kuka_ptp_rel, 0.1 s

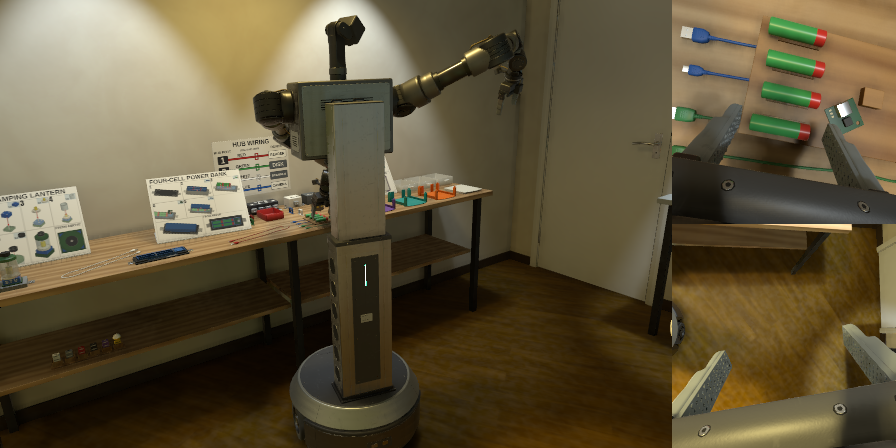R joints 56 139 -59 89 -69 33 -146, 104 -778 511, 41 -14 -90, 36 -88 30, 110. L joints 72 -16 -127 86 -72 -41 31, 437 -16 48, 46 9 -88, 19 -98 0, 80. Torso joints 876. Base. Camera -1634 553 623, 92 -28 -28, -31 -95 -4

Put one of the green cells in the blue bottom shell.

R: PTP_REL {A1 0.07, A2 -0.06, A3 -0.10, A4 -0.01, A5 0.04, A6 -0.07, A7 -0.01}
L: PTP_REL {A1 -1.04, A2 0.27, A3 0.51, A4 -1.12, A5 0.13, A6 -0.69, A7 -1.33}
